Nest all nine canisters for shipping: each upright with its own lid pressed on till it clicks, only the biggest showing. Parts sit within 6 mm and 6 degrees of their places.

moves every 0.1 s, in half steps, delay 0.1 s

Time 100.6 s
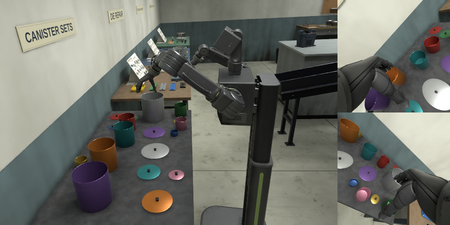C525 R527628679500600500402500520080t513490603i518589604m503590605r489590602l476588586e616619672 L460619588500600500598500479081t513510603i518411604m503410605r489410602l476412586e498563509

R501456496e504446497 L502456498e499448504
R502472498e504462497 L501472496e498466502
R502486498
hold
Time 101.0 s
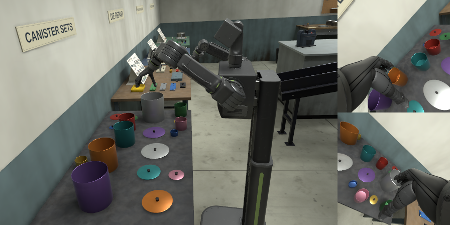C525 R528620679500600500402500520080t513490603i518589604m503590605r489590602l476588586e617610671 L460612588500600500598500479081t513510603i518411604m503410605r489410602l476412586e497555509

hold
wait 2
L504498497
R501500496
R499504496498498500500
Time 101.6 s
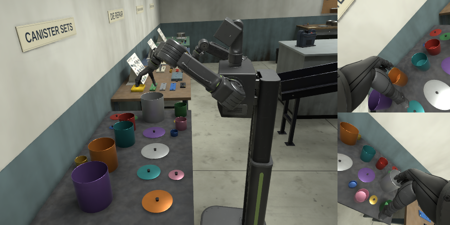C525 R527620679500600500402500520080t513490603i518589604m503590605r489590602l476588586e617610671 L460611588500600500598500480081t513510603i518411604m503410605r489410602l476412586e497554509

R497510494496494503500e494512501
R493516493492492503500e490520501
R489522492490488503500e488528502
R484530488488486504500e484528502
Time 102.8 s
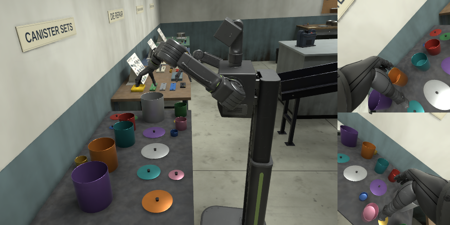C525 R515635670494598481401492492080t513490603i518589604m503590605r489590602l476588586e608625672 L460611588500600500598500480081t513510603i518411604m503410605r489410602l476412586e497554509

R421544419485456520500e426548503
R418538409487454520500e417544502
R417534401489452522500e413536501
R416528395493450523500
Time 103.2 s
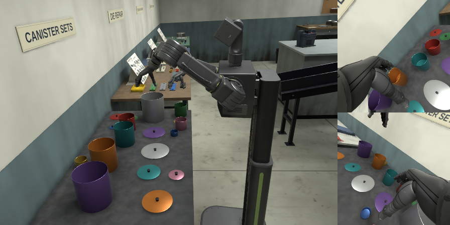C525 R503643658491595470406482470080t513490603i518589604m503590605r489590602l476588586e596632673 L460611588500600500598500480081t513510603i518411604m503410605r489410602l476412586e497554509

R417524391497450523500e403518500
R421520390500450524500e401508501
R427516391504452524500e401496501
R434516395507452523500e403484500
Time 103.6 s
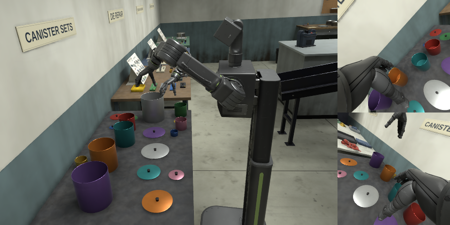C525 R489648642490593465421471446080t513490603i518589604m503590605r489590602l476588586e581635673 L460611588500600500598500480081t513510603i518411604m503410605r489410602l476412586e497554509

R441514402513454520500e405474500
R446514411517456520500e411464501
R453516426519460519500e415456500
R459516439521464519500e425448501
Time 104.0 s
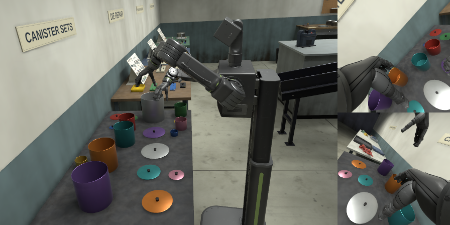C525 R478651626489594468442467425080t513490603i518589604m503590605r489590602l476588586e566632674 L460611588500600500598500480081t513510603i518411604m503410605r489410602l476412586e497554509

R465518455525468517500e433442500
R469518468527472516500e439438499
R471516484528474514500e447440498
R475514498528478514500e455438499
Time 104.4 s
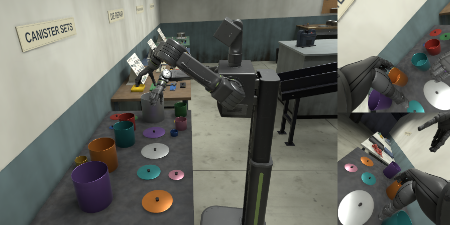C525 R471654618485596477461473412080t513490603i518589604m503590605r489590602l476588586e554623674 L460611588500600500598500480081t513510603i518411604m503410605r489410602l476412586e498554509

R477512509528482512500e461438498
R480512517526484512500e469440498
R483510525526488510500e475446498
R488506526524490509500e479450497
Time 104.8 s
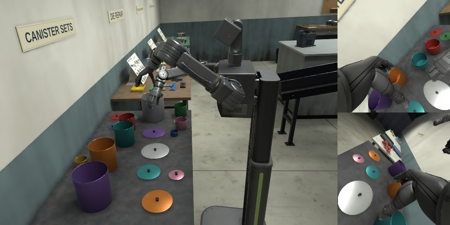C525 R467657619480598490473485405080t513490603i518589604m503590605r489590602l476588586e548613674 L460611588500600500598500480081t513510603i518411604m503410605r489410602l476412586e498554509

R490502528521492507500e483458496
R492500525517494506500e485464496
R493500521515496504500e492474497
R496500517511498504500e492482497
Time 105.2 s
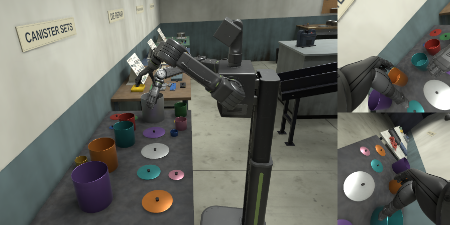C525 R465658624476597501479496402080t513490603i518589604m503590605r489590602l476588586e546606674 L460611588500600500598500480081t513510603i518411604m503410605r489410602l476412586e498554509

R498498510e496486499
Re496492499
hold
hold
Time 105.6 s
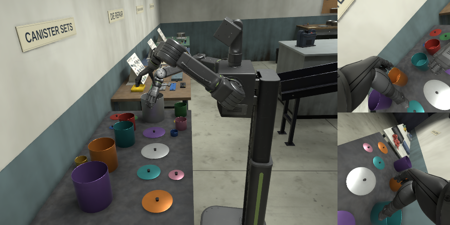C525 R464658627474597505480500402080t513490603i518589604m503590605r489590602l476588586e545603673 L460611588500600500598500480081t513510603i518411604m503410605r489410602l476412586e498554509

hold
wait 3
R503498495
R505498493
hold
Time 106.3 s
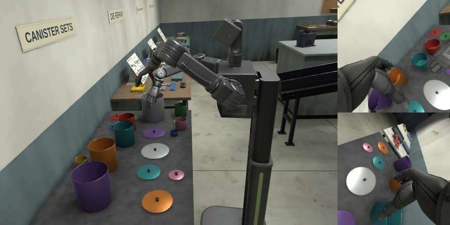C525 R464658627475597505480500402080t513490603i518589604m503590605r489590602l476588586e545602673 L460611588500600500598500480081t513510603i518411604m503410605r489410602l476412586e498554509

hold
hold
R499500490t500501500i500499500m500499500r500499500l500499500 L498510486500508502500t500499500i500501500m500501500r500501500l500501500
R497504478t500506501i500494501m500493500r500493500l500495503 L494524475498516502500t500494501i500506501m500507500r500507500l500505503
R492512463t500511501i500488501m500488500r500488500l500492504 L489544455497530505500t500489501i500512501m500512500r500512500l500508504
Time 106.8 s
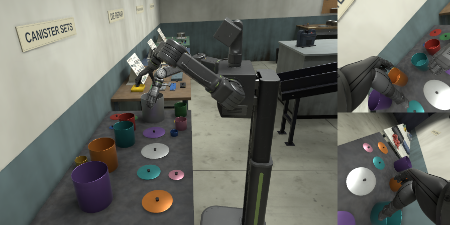C525 R464658626474597505479500402080t513490603i518589604m503589605r489590602l476587586e545602674 L460612588500600500598500479081t513510603i518411604m503411605r489410602l476413586e498554508

R488516449t500515501i500486501m500488500r500488500 L483558442497540507500t500485501i500514501m500512500r500512500
R485520442t500513500i500488500m500488500r500488500l501493503 L482568432495546507500t500487500i500512500m500512500r500512500l501507503
R485520440t500512500i500489500m500488500r500488500l501492502 L479574428495550507500t500488500i500511500m500512500r500512500l501508502e478540418
R485522440t500505500i500498500m500498500r500494500l500492502 L482574430495550507500t500495500i500502500m500502500r500507500l500508502
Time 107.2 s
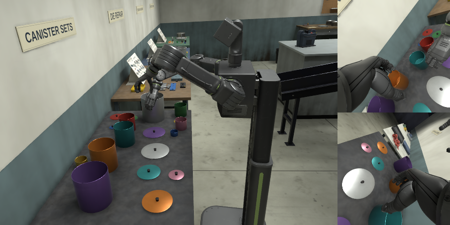C525 R462660620475597505479500402058t513504605i518574606m503576605r490576602l477579590e541603671 L457620580497600498592502460058t513496605i518426606m503424605r490424602l477421590e494558498

R485522442t501521497i500490499m500494499r500494500l500491501 L482574430495550507500t501479497i500510499m500506499r500506500l500509501
R485522442t500503500i500497500m500496500l500496500 L482574430495550507500t500497500i500503500m500504500l500504500
R485520442t501512498i500492499m500494499l500497500 L479574428495550509500t501488498i500508499m500506499l500503500
R487520439t499493501i500501500m500498500 L479576428495550509500t499507501i500499500m500502500
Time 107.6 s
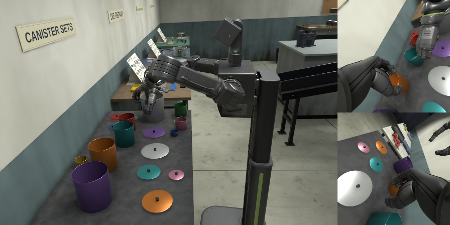C525 R459664611475597505480500402034t513520604i518564605m503568605r490567602l477569592e535605667 L454632569492600497577504436034t513480604i518436605m503432605r490433602l477431592e492565485

R487520439l500499500 L479576428495550509500l500501500
R487522439e458506464 L480574430495550507500e501566435
R485522442t500497500 L480574430495550507500t500503500e503574437
R485522442 L480576430495550507500e505580439
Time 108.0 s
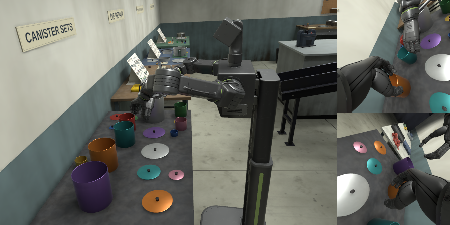C525 R456668601475597505480500402039t512514604i518565605m503566605r490566602l477568592e529606662 L450644558486599497556505417039t512486605i518435605m503434605r490434602l477432592e491575473

R485520442 L477576429495550509500e508572446
R485520442 L480574430495552509500
R485520442500500500500 L480574430495552509500
R485522442 L480574432495552509500
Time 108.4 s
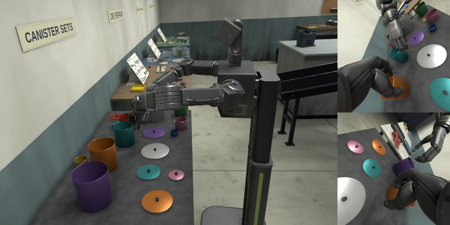C525 R453672592475597505479500402040t512513604i518565605m503566605r490566602l477568592e523607656 L446657547482598499530505405040t513487604i518435605m503434605r490434602l477432592e492587464

R485522442 L480574432495550509500
R488522443 L480574430495550509500
R488520445 L480572432495550509500
R489516453 L483562442495544509500
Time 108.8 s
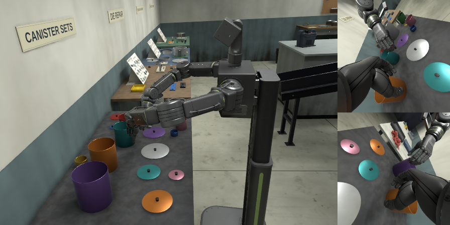C525 R451675582475597505480500402040t512513604i518565605m503566605r490566602l477568592e518609649 L442669536478598502503503400040t513487604i518435605m503434605r490434602l477432592e494600459

R492512463e479506465 L487548455497534508500
R496508476 L494530473499522506500
L498514488
hold
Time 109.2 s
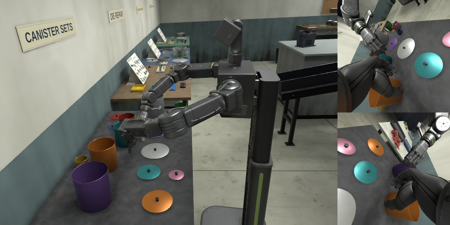C525 R449678575475597505480500402040t512513604i518565605m503566605r490566602l477568592e514610644 L439678528475597506482501402040t513487604i518435605m503434605r490434602l477432592e496609458

hold
L502498502498500500500
R502498502 L502498502
hold
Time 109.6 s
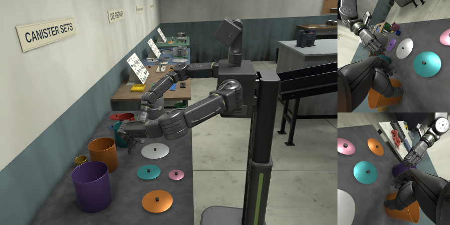C525 R449678575475597505480500402040t512513604i518565605m503566605r490566602l477568592e514610643 L439678527474597506480501402040t513487604i518435605m503434605r490434602l477432592e496609458

hold
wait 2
R505498505 L504496501
hold
L504496501
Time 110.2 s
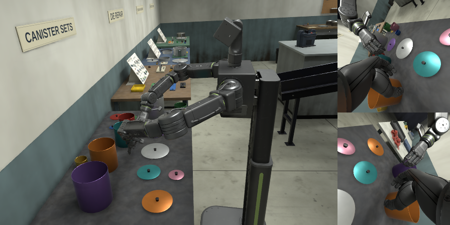C525 R448678575475597505480500402040t512513604i518565605m503566605r490566602l477568592e514610643 L439678527475597505480500402040t513487604i518435605m503434605r490434602l477432592e495609458

hold
hold
hold
B505500505
B513501512
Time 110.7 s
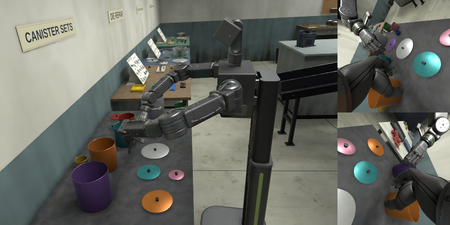C525 R449678575475597505480500402040t512513604i518565605m503566605r490566602l477568592e514610644 L439678527475597505480500402040t513487604i518435605m503434605r490434602l477432592e495609458

L500500502 B523502522
B532503530
B540504538
B546505544
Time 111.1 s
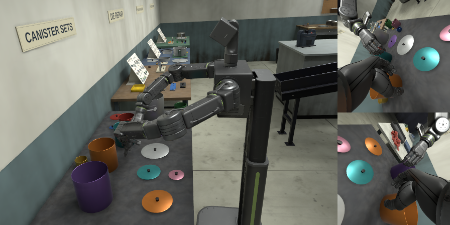C525 R440678569474597504485500401040t512513604i518565605m503566605r490566602l477568592e501611640 L433678521474597504485500401040t513487604i518435605m503434605r490434602l477432592e492609454

B550506548
B553506550
B554506551
B552506550
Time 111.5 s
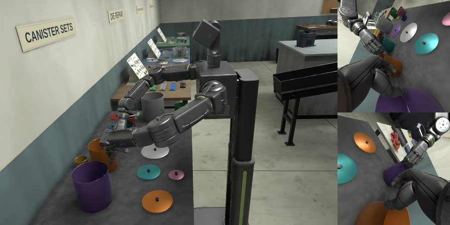C525 R418678551474597500498500400040t512513604i518565605m503566605r490566602l477568592e470610630 L417678502474597500498500400040t513487604i518435605m503434605r490434602l477432592e486609444

B549506547
B544505542
B538504536
B529503528
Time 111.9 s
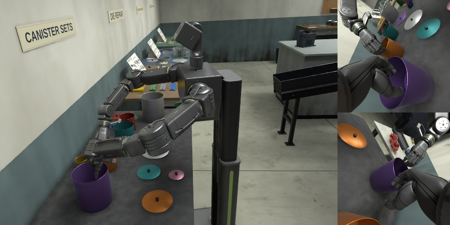C525 R399678529475597497512500401040t512513604i518565605m503566605r490566602l477568592e440610615 L405678481474597497512500401040t513487604i518435605m503434605r490434602l477432592e481609433

B520502519
B510501510
hold
hold
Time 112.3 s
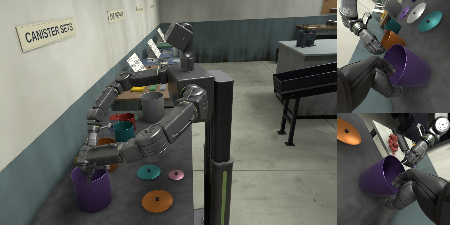C525 R391678519475597496518500402040t512513604i518565605m503566605r490566602l477568592e427610607 L400678471475597496518500402040t513487604i518435605m503434605r490434602l477432592e479609427

hold
hold
hold
hold
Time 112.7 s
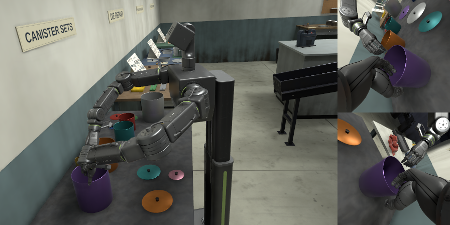C525 R392678519475597496518500402040t512513604i518565605m503566605r490566602l477568592e427610607 L401678471474597495518500402040t513487604i518435605m503434605r490434602l477432592e479609427

hold
hold
R503506493502500488500 L503506504502500486500
R502518484504500473500 L498518502504500471500
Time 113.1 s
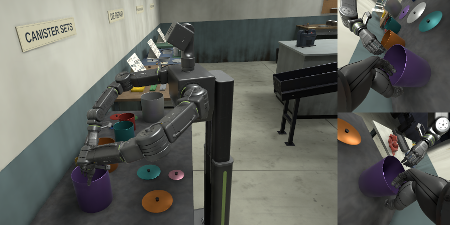C525 R392678519475597496518500402040t512513604i518565605m503566605r490566602l477568592e427610607 L401678471474597496518500402040t513487604i518435605m503434605r490434602l477432592e479609427

R499532482506500461500 L496532503506500459500
R498542488508500456500 L494540501508500458500
R502544498505500467500 L498542500505500469500
R503540506 L502538500
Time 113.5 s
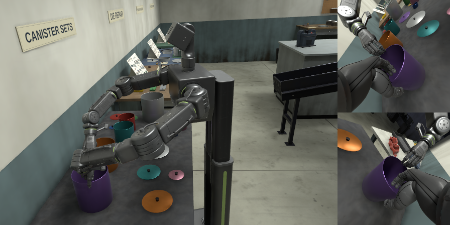C525 R392683517492600499517500402040t512513604i518565605m503566605r490566602l477568592e427616600 L400683471493600499518500402040t513487604i518435605m503434605r490434602l477432592e472612433

R504528512 L505526495
R502514516 L507514491
R501504518 L506504485
R499500520 L504500485
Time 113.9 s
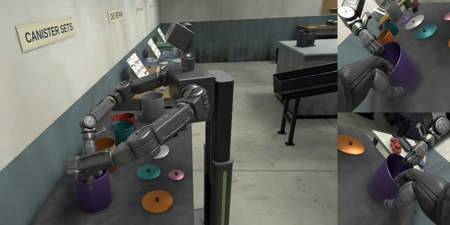C525 R392688518500600500517500402040t512513604i518565605m503566605r490566602l477568592e428621597 L401688470500600500517500402040t513487604i518435605m503434605r490434602l477432592e470616436

R499500518 L504498487
hold
Ri500496500m500498500 Li500504500
Ri500494500l500497500 L503500495i500505500
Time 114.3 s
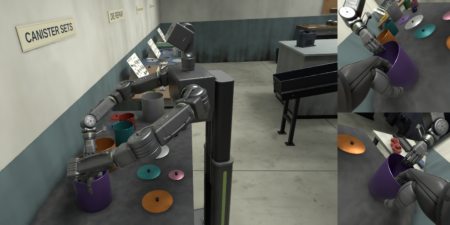C525 R392688519500600500518500402043t512513604i518570605m503568605r489569602l477570591e428621598 L401688468500600500517500401043t513487604i518430605m503432605r489432602l477431592e470616436

Ri500493500m500496500r500496499l500496500 L503500495500498500500i500506500m500503500r500503500
Ri500492500 Li500507500m500504500l500503500
Ri500491500m500495500r500495499l500495501 Li500508500r500504499
R499500510 Li500509499m500505500r500505499l500504500
R499496510i500491499r500495500l500495501 L503496495i500510499
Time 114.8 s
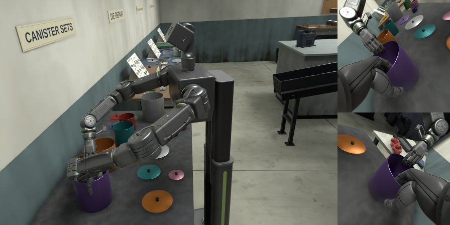C525 R392688519500600500518500402042t513513604i518569606m503567606r489568602l477569592e428621598 L401688468500600501517501402043t513487604i518431606m503433606r489432602l477431591e470616436

R499490510i500490499m500495499r500494500 L503488495l500504501
R500474516l500495500e496480513 L504472499i500510499m500505499r500505500e499480494
R504452526i500489499m500495499l500495500e495466531 L507450509i500511499l500504501
R508424541m500495499r500494499e493452552 L514424524l500505500
R513402559i500488498m501495499e496442569 L518402540i500512499r500506499
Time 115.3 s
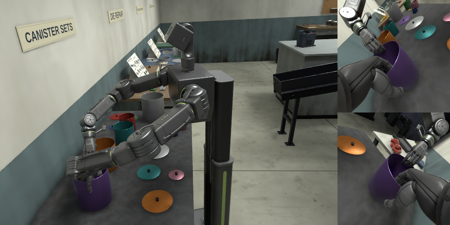C525 R392685520500600500518500402042t513513604i518568606m503567606r489567602l477568592e428619600 L401685469500600501517501401042t513487604i518431605m503433606r489432602l477431592e470614435

R516388570m501494499l500495501e502434583 L520386554m501506499
R518380578i500488498r501494499e509434588 L523380559i500513499
R518378580i500487498e515434585 L524378563r501506499
R518376582e518436580 L523378561i499514498l499505501
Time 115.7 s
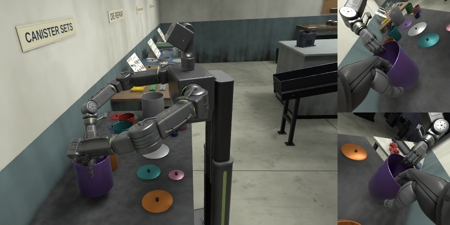C525 R394669528500600500518500402041t513513604i518568605m504566606r489567602l477568592e428609612 L403669478500600500517500401042t513487604i518432606m504433606r489433602l477432591e472604432

R519380584m500494498r500494499l499495500e526442579 L524380565m500506498
R521388588i500486498e532446580 L524388569
R522396596r500493499 L526396577i500515497r500507499
R525404603l499495500 L529404585m500507498
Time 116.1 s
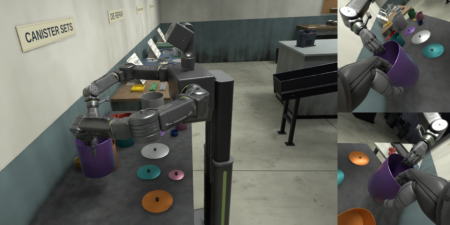C525 R398651540500600500518500402041t513513604i518568605m504566605r490567602l477568592e431599625 L406650489500600500517500401042t513487604i517432606m504433605r490433602l477432592e473594432

R523416602i499485498 L528416583i500516497
R521432590 L524432569
R514452567r500493498 L519452546l500505500
Ri500484497m499494498 L513472520i500516497
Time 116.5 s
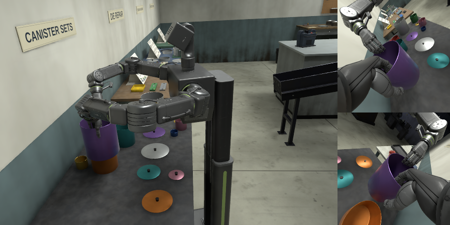C525 R401637554500600499518499402041t513513604i518568605m504566605r490567602l477568592e438594637 L410637504500600500517500401041t513487604i518432605m503434605r490433602l477432592e471587435

Rm499494499l499494500 Li500517497
Ri500483497 L505496491m500507499
Rr500493499 Ll499505500
R501496510l499495501 Li499518497r500507498
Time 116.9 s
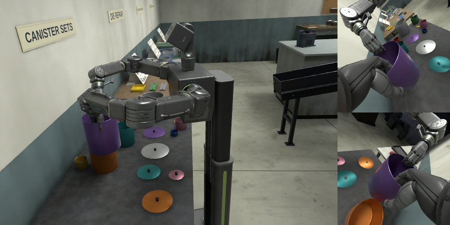C525 R402634558500600500518500402041t513513604i518567605m503566605r490566602l476568591e440593639 L411634507500600500517500401041t513487604i518432605m503434605r490433602l477432592e470586436

R502496512i499483497m501494499
hold
Ri500482497l499494501 Li500518496 B500496495
Li500519496r500507499l500505501 B499488487
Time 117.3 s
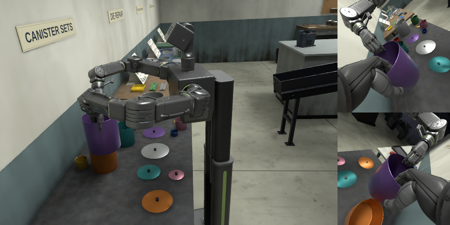C525 R402634558500600500518500402041t513513604i517567605m503566605r489566602l476568592e440593640 L411633508500600500517500401041t513487604i517433605m503434605r489434602l476432591e470586436

B498478477
Ri500481496l499494500 B497469468
Li500519496 B497461459
Ri500480496l500494500 B496453451
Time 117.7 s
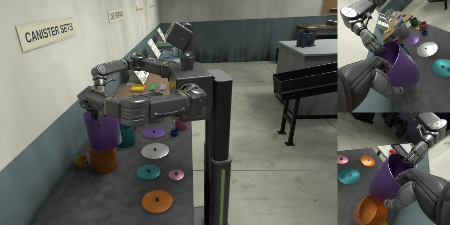C525 R403634571500600500513500401041t513513604i518567605m503566605r489566602l476568592e445593652 L409634521500600501511501401041t513487604i517433605m503435605r489434602l477432592e463586448

Li500520496l500505500 B495447444
Rm500494498r501493500 B493441439
Ri499480496l499494500 B493437434
Lr500506500 B492434430
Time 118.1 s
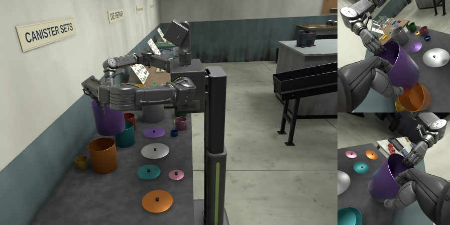C525 R407634612500600500498500400041t513513604i518567605m503566605r490566602l477567592e461593685 L405634561500600501496501400041t513487604i518433605m503435605r489434602l477433592e447586480

Ri499479496r500493499 B492432427
Rl498494500 Li499521496m501506498 B491430426
B492431427
Rl499495500 B492433429
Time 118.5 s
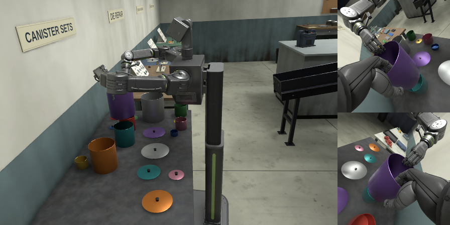C525 R422634664500600500477500403040t513513604i517567605m503565605r490566603l476567592e490593724 L410634614500600500476501403041t513487604i518433605m503435605r489434603l477433592e435586525

Lm500506498r501507499 B493436432
Ri500479495m501495499r500494498 Li500522495 B493440436
B494445442
B495452449
